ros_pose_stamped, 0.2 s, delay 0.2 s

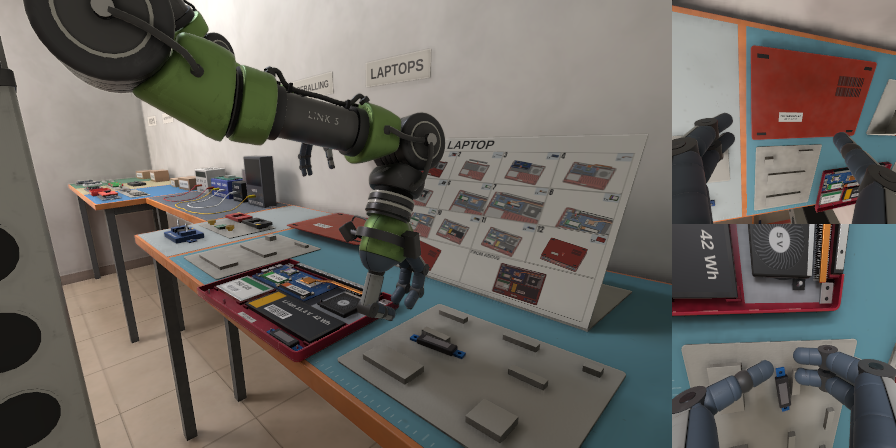R 303 -278 835, 21 4 -98, 97 12 21, 19, tips 0 -19 130, 12 17 131, -12 17 131. L 627 309 988, 0 -21 -98, 0 -98 21, 109, tips 0 64 145, 12 -63 146, -12 -62 147. Base. Camera -71 -600 1089, 62 75 -24, 76 -65 -5
right_pose: {position: {x: 0.3031, y: -0.2782, z: 0.8354}, orientation: {x: 0.658, y: 0.745, z: 0.083, w: 0.064}}
right_gripper: {position: 0.0188}
right_thumb: {thumb_x: 0.0000, thumb_y: -0.0186, thumb_z: 0.1296}
right_index: {index_x: 0.0115, index_y: 0.0173, index_z: 0.1306}
right_middle: {middle_x: -0.0115, middle_y: 0.0173, middle_z: 0.1306}
left_pose: {position: {x: 0.6275, y: 0.3089, z: 0.9883}, orientation: {x: 0.995, y: 0.001, z: -0.001, w: 0.103}}
left_gripper: {position: 0.1093}
left_thumb: {thumb_x: 0.0000, thumb_y: 0.0638, thumb_z: 0.1454}
left_index: {index_x: 0.0115, index_y: -0.0631, index_z: 0.1464}
left_middle: {middle_x: -0.0115, middle_y: -0.0622, middle_z: 0.1470}
base: {forward: 0.0000, left: 0.0000, turn_left: 0.000}

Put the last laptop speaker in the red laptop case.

right_pose: {position: {x: 0.3217, y: -0.2916, z: 0.8325}, orientation: {x: 0.655, y: 0.746, z: 0.093, w: 0.080}}
right_gripper: {position: 0.0190}
right_thumb: {thumb_x: 0.0000, thumb_y: -0.0187, thumb_z: 0.1295}
right_index: {index_x: 0.0115, index_y: 0.0179, index_z: 0.1306}
right_middle: {middle_x: -0.0115, middle_y: 0.0179, middle_z: 0.1305}
left_pose: {position: {x: 0.6278, y: 0.3089, z: 0.9883}, orientation: {x: 0.995, y: 0.005, z: -0.001, w: 0.104}}
left_thumb: {thumb_x: 0.0000, thumb_y: 0.0636, thumb_z: 0.1455}
left_index: {index_x: 0.0115, index_y: -0.0632, index_z: 0.1471}
left_middle: {middle_x: -0.0115, middle_y: -0.0625, middle_z: 0.1469}
base: {forward: 0.0000, left: -0.0001, turn_left: 0.000}
